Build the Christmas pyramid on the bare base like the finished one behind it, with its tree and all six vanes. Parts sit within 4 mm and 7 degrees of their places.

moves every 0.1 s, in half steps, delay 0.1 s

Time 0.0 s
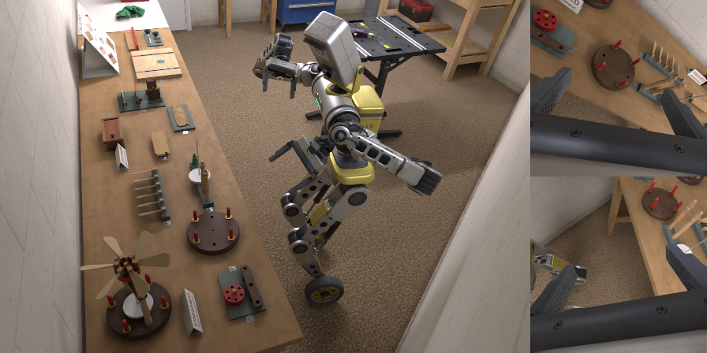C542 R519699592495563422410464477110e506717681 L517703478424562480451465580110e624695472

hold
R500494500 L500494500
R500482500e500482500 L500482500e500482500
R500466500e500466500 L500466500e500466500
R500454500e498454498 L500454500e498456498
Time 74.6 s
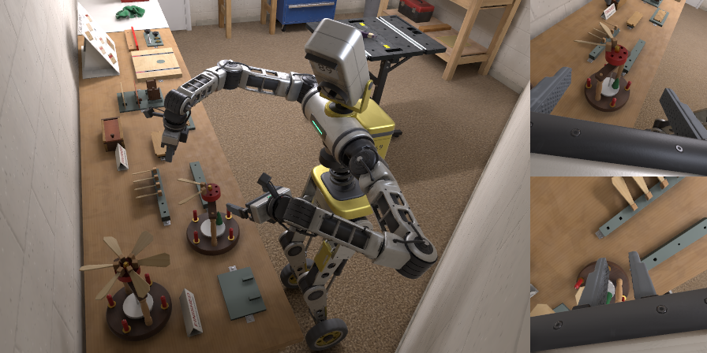C542 R428711506479598503503497600026e473666566 L493692444444547568577500563110e592686395

R454596534496474501500
R459606529496474501500
R459608529497474503500
R461604529498474502500
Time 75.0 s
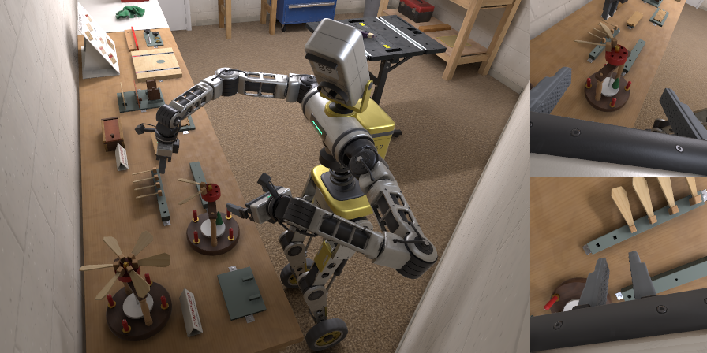C542 R416735514478598496482500598026e471680574 L493692444444547568577500563110e592686395

R465600526498476502500
R472590520498482502500
R481576514498488502500
R491560506498492502500
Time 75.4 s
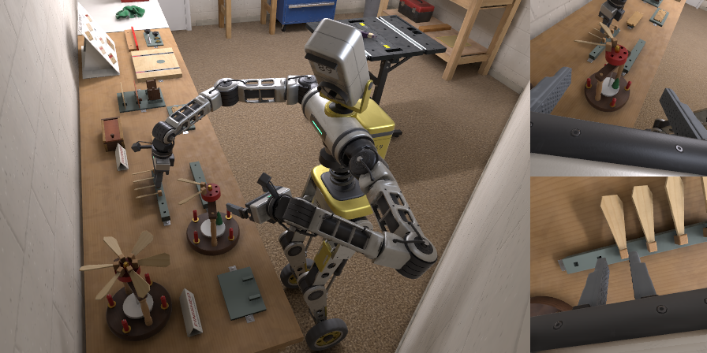C542 R410753518478597493469500595026e471688575 L493692444444547568577500563110e592686395

R497550503
R500538500
R500526498
R502514498
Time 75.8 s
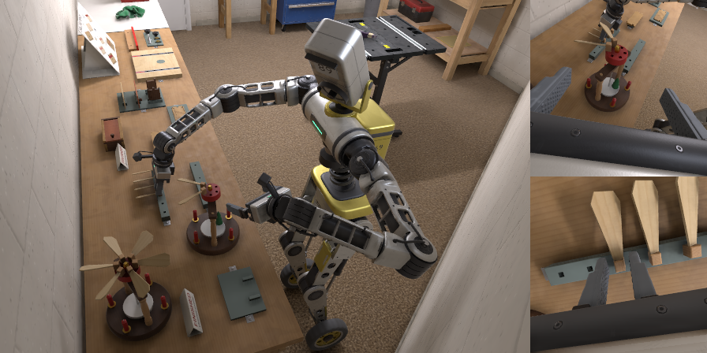C542 R410764519478597492466500594026e472695573 L493692444444547568577500563110e592686395

hold
hold
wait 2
R498498502
hold
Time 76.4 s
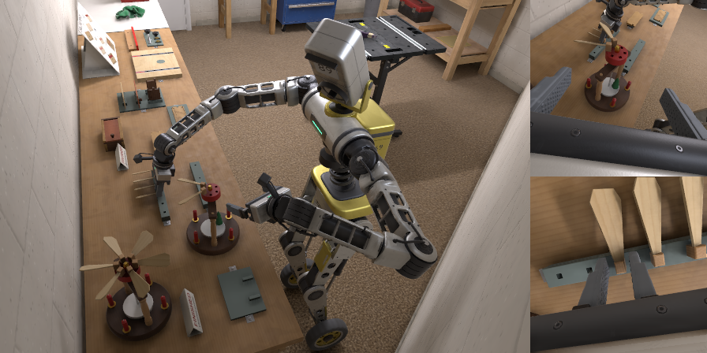C542 R410764519478597492466500594026e472695573 L493692444444547568577500563110e592686395

R500500500500500500474
hold
hold
hold
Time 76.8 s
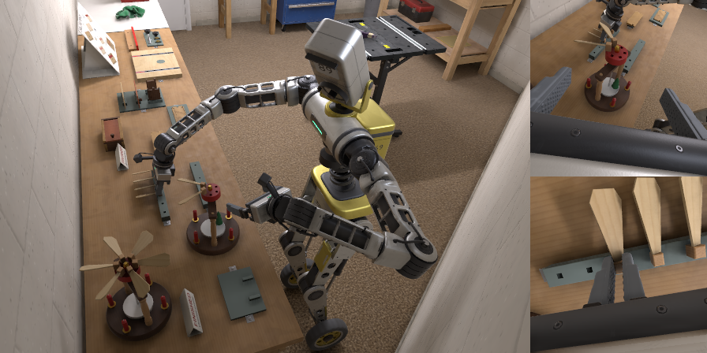C542 R410764519478597492466500594011e472695573 L493692444444547568577500563110e592686395

R498498502
R498486502
R500468500
R505444497502494500500
